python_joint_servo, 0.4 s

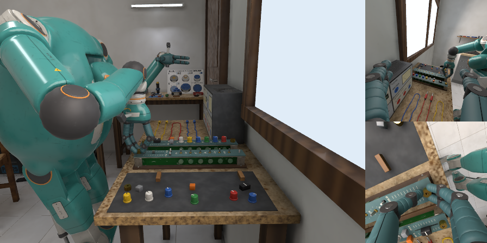R joints 49 50 -54 136 -114 104 107, 277 -151 59, 0 -1 -100, -93 36 -1, 6, tips 0 -14 145, 12 9 146, -12 10 147. L joints 19 38 37 111 -60 91 -128, 368 293 340, 29 -96 -7, -96 -29 4, 126, tips 0 75 145, 12 -74 147, -12 -74 147. Torso joints 486. Base. Camera 425 -809 314, -1 97 -25, 100 1 -2
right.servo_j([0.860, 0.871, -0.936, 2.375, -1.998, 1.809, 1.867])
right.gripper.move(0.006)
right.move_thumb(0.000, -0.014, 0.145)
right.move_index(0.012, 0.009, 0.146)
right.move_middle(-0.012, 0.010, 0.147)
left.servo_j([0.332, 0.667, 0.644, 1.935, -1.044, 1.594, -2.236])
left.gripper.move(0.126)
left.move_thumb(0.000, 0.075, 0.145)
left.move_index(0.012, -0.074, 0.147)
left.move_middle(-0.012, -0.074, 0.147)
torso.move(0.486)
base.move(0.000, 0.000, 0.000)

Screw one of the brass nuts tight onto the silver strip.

right.servo_j([0.813, 0.850, -0.884, 2.378, -2.016, 1.849, 2.700])
right.gripper.move(0.000)
right.move_thumb(0.000, -0.005, 0.142)
right.move_index(0.012, 0.005, 0.144)
right.move_middle(-0.012, 0.004, 0.144)
left.servo_j([0.333, 0.667, 0.645, 1.936, -1.043, 1.593, -2.234])
